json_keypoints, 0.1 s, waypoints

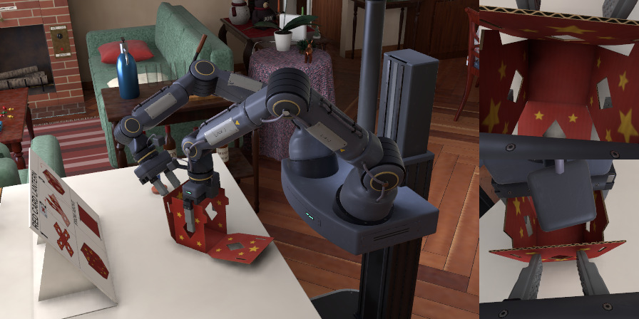R 527 -91 122, -40 52 -75, 80 60 0, 40. L 469 -14 78, 0 0 -100, -80 -60 0, 107. Base. Camera 815 1215 893, -31 -84 -45, -93 36 -3
{"right": {"points": [574.4, -154.1, 212.1, 502.7, -109.4, 121.7, 550.7, -73.0, 121.7]}, "left": {"points": [469.3, -14.2, 197.8, 418.6, -52.5, 77.8, 520.3, 23.6, 77.7]}, "base": [0.0, 0.0, 0.000]}

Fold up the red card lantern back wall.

{"right": {"points": [568.4, -145.5, 211.2, 496.0, -99.9, 121.9, 543.9, -63.6, 121.8]}, "left": {"points": [470.7, -14.2, 195.5, 418.8, -53.2, 76.3, 520.4, 23.0, 74.8]}, "base": [0.1, -0.1, 0.000]}
